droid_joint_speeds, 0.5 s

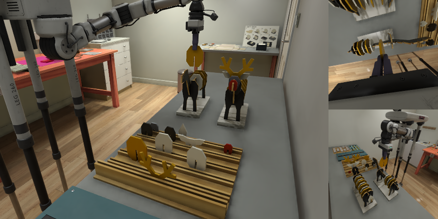R joints -83 105 82 77 76 101 3, 665 395 329, -1 -1 -100, 2 -100 1, 4. Torso joints 676. Base. Camera 955 -640 493, -37 83 -41, 92 40 -2

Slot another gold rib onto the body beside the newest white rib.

[-0.02, -0.14, 0.11, -0.11, 0.13, -0.12, 0.17, 1.00, -0.001, 0.000, 0.000, 0.000]
